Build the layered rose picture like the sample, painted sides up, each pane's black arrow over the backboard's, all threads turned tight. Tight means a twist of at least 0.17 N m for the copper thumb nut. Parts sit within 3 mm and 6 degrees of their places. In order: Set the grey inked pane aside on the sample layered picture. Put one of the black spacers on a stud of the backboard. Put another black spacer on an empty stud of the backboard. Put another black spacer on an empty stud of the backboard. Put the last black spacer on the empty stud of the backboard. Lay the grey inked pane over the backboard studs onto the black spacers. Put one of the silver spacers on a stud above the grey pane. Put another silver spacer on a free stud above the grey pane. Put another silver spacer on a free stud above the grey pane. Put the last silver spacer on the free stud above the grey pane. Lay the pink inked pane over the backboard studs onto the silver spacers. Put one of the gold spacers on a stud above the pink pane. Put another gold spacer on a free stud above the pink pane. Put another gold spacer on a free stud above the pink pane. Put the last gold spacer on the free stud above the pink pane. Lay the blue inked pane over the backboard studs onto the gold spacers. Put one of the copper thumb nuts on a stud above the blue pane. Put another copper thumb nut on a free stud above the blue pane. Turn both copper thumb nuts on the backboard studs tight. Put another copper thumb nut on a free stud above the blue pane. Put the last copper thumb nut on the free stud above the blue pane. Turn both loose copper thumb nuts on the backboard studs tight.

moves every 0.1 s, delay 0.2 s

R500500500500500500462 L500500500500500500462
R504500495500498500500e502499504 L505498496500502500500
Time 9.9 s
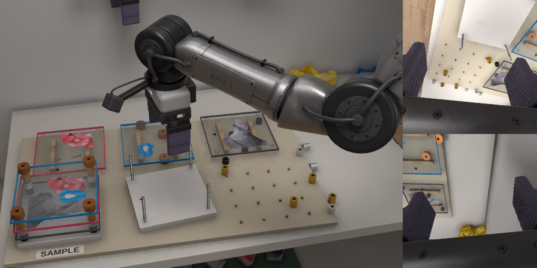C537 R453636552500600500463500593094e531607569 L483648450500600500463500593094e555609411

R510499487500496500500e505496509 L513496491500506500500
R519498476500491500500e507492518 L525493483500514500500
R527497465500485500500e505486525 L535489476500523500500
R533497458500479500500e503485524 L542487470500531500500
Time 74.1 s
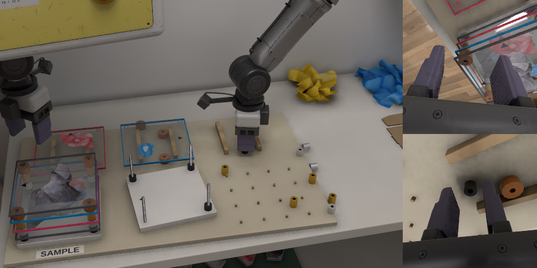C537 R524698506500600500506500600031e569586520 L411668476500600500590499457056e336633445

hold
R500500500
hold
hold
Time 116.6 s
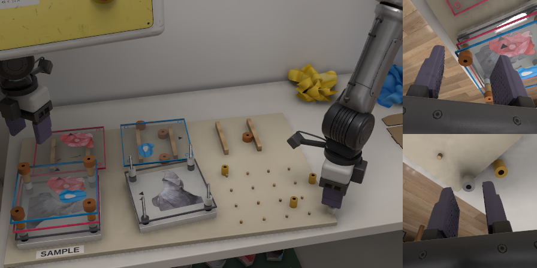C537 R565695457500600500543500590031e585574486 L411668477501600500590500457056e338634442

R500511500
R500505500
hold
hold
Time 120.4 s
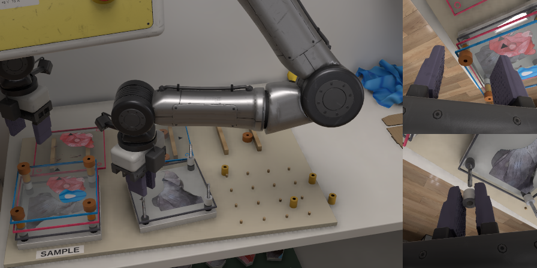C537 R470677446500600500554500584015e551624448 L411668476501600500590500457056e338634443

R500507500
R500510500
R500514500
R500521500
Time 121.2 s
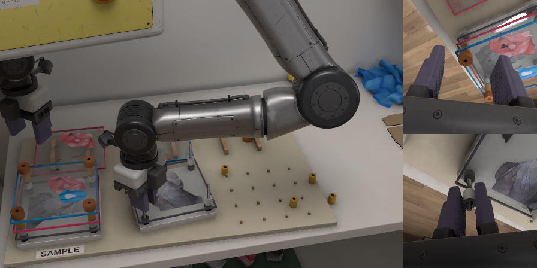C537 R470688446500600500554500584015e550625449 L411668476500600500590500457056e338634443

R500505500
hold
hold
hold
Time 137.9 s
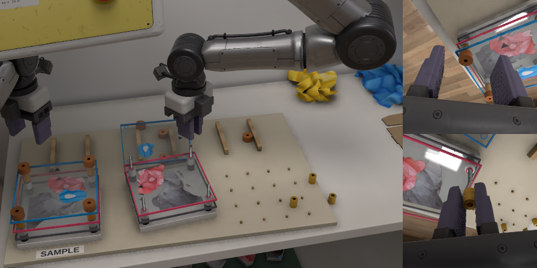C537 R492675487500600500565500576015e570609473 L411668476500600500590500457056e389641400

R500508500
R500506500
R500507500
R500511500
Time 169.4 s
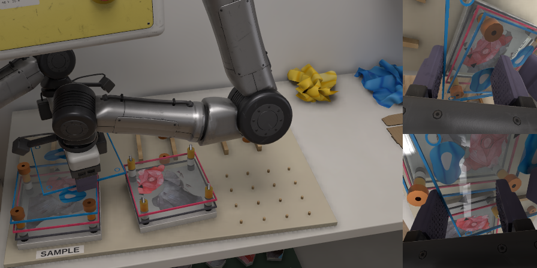C537 R437674451492596526469473591058e519642453 L429674475509596475532473409057e359644439

R484508485 L489509481499505500500
R491514491501501500500 L493514486
R495516496 L496515492
R499511496 L498511500
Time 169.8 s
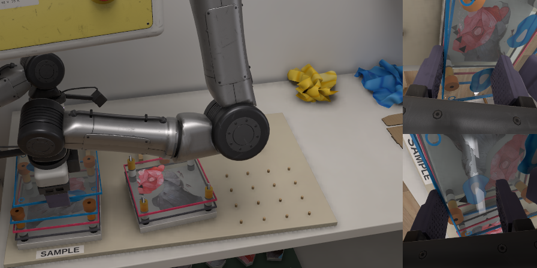C537 R430676443494596526478473594058e512642448 L424676468506596474522473406057e354642436

R501504494 L498504505
R501501494 L499500505
hold
hold
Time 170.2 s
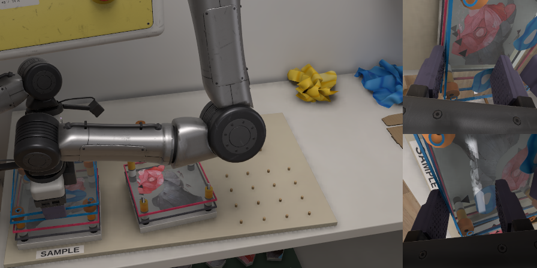C537 R429680440494596527479472594057e511642447 L423680467506596473521472406056e352642435

hold
R501490501 L499491499
R504481501500498500500 L498482497500498500500
R511480503500488500500 L495480492500488500500
R518486505500476500500 L492486486500476500500
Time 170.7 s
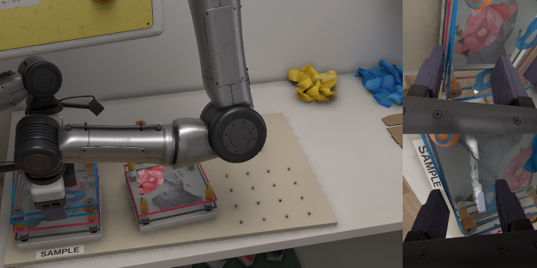C537 R429678440494596527479472594057e512641446 L423678467506596473521472406056e352642435

R520493506500467500500 L492493485500468500500
R517498506500464500500e520503544 L493498488500464500500
R514501507500463500500 L495500490500462500500
R512501508500462500500 L495500491500462500500
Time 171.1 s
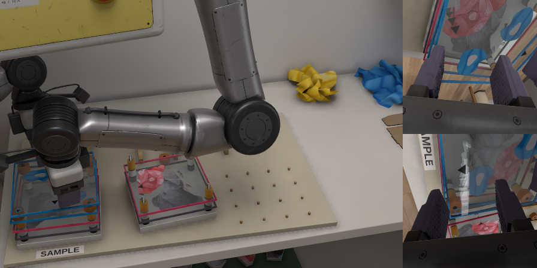C537 R435673441486596524453472584057e519642454 L420673463513596476546472416056e350640425

R509500509500462500500 L495501491500462500500
R506500512500463500500 L494501491500462500500
R503501514500463500500 L493501491500462500500
R501501515500463500500 L493500491500462500500
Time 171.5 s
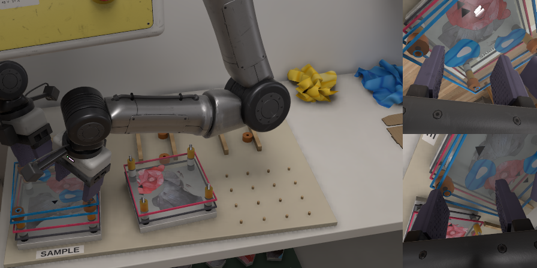C537 R440673444476596514417472548057e524642473 L418673459524596486583472452056e350637407

R499500518500463500500 L493500489500463500500
R497501520500465500500 L492501488500465500500
R496504519500477500500 L491504487500477501500
R497507516500489500500 L491507488501490501500
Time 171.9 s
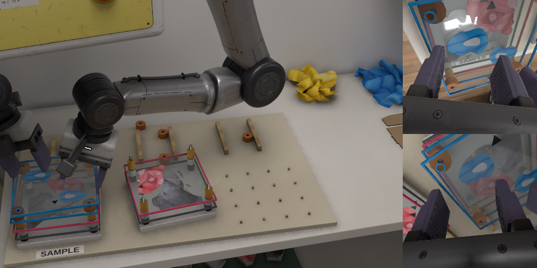C537 R441673451472596500404472500057e523640492 L415673456528596500596472501056e354630389

R499506509 L495506492
R500503504500499500500 L498503496500500500500
R500500500
hold
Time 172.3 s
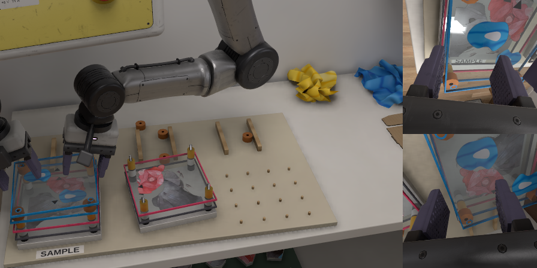C537 R440675457473596494406472479057e522638503 L412675451527596506594472521056e354624380

hold
Le488501509
L501500501e475502519
Le468502525
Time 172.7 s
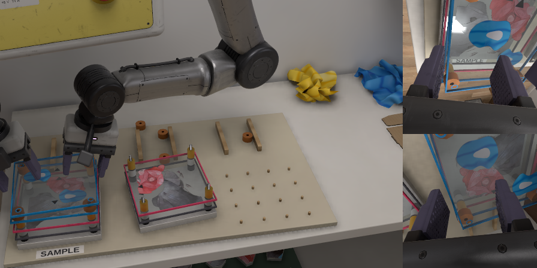C537 R440675457473596494406472478057e522638503 L412675451527596506594472521056e353624381

Le469502527
Le471501527
Le473500527
Le475499528
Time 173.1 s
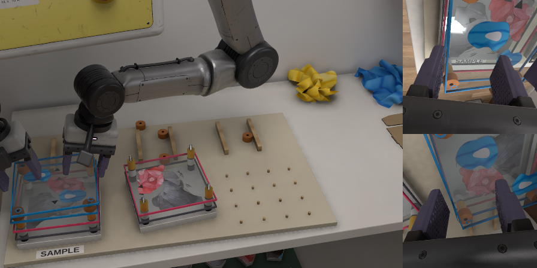C537 R440675457473596494406472478057e522638503 L412675451527596506594473521056e343625389

Le477499528
Le479499529
R500502500 L500502500e483499526
R500507500 L500507500e491499516
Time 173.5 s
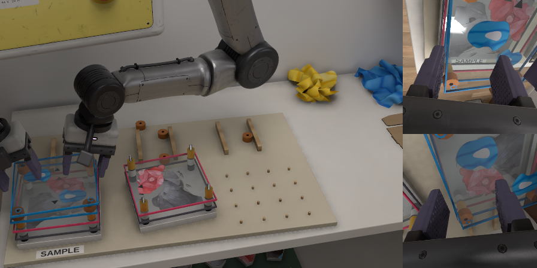C537 R440675457473596494406472478057e522638503 L412675451527596506594473521056e333625400

R499512499 L501512500e498501506
R498512499 L502512500
R496509499 L504508501
R494504499 L505503502
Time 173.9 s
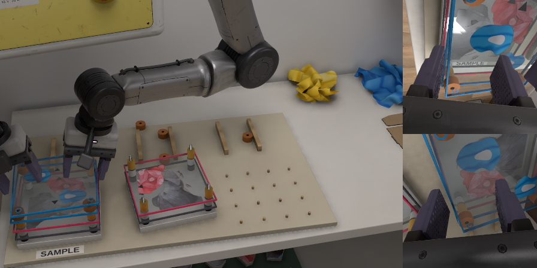C537 R440678457473596494406472478057e522638503 L412678451527596506594473521056e329625408

R495499499 L507499502
R500492499500501500500 L506492501500501500500
R505487500500504500500 L511487503500503499500
R515490500500509501500 L519490508500509499500
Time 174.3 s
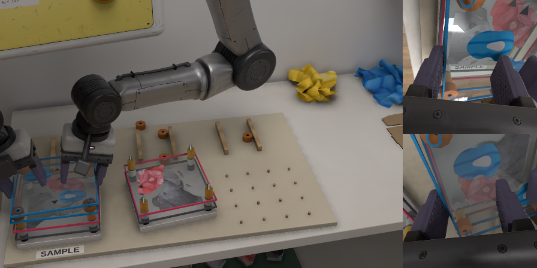C537 R438680457473596494406473479058e520639502 L413680451526596506594473521058e331626408

R523495500499514501500 L527495513500514499500
R527498499500518501500e531492488 L532498515500518499500
R525498498500520501500 L530498515500520499500
R521499497500520501500 L527499514500521499500
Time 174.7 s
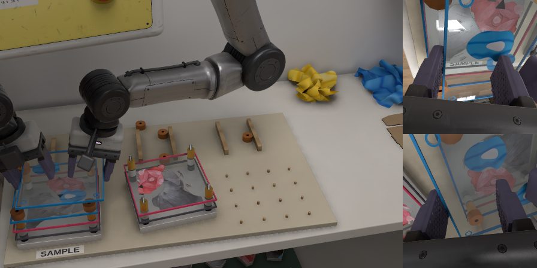C537 R444676457473596497404473489058e527637500 L419677454526596503596473511058e336631413

R519499497500520501500 L527499514500520498500
R518500497500520501500 L527499513500520498500
R516500497500520501500 L526499513500520499500
R515499498500520501500 L526499512500520499500e521509537
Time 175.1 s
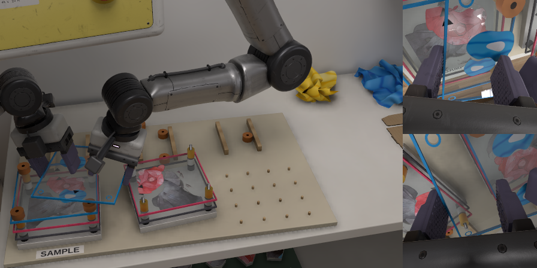C537 R454676455474596505405473516058e538634493 L429676460526596495595473484058e344638426

R515499498500520502500 L527499512500520499500
R514499499500520502500 L527498511500520498500
R514499499500520501500 L527498511500520498500
R512499499500520501500 L527499510500520499500
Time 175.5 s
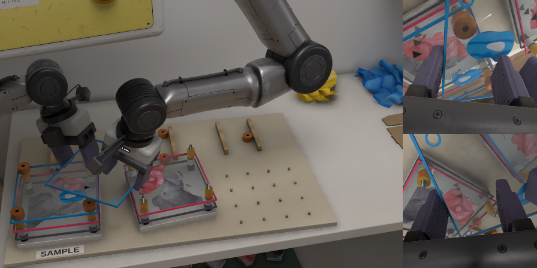C537 R462676454476596512413473541058e546631485 L439676465524596488587473459058e353641441

R512500500501521501500 L528499510500521499500
R513500501501520501500 L529499510500520499500
R514499501501520501500 L530499509500520499500
R514499502500520501500 L531499508499520499500
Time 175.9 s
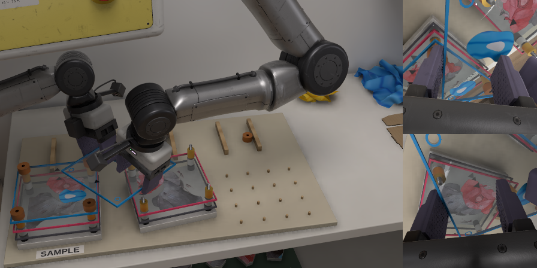C537 R468676453480596518428473564058e551628478 L449676470520596482572473436058e363643453

R515500503500520500500 L532499508499520499500
R517500504501520500500e510491494 L534499509500520499500
R518500505501520500500 L535499508500520499500
R520500506501518501500 L536499507499518499500
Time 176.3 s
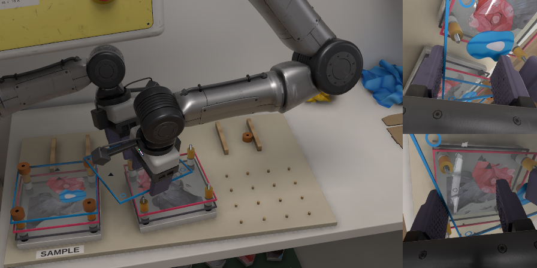C537 R475676453487596523451473583058e557623472 L462676475513596476549473417058e379641468

R519502507501514501500 L532501506499514499500
R516506506501508500500 L524506504500508499500
R510509505 L514509501
R504507503 L506507498
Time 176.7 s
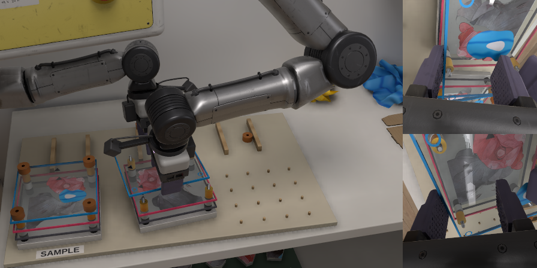C537 R482676454491596526470473591058e561620471 L474676478508596474530473409058e390638474

R501503503
hold
hold
hold
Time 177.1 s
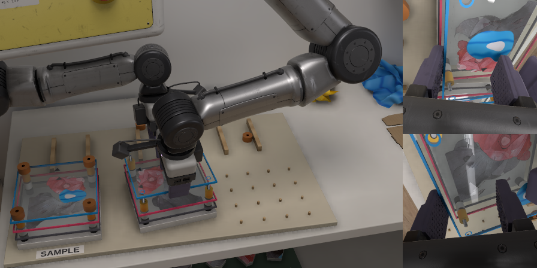C537 R485679454493596526472473592058e562618472 L477679478508596474528473408058e394637474

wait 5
Le499496509
Le498492517
Le498490520
R499502503501501501500 L501501498499501500500
R500505502 L502504498e503500499
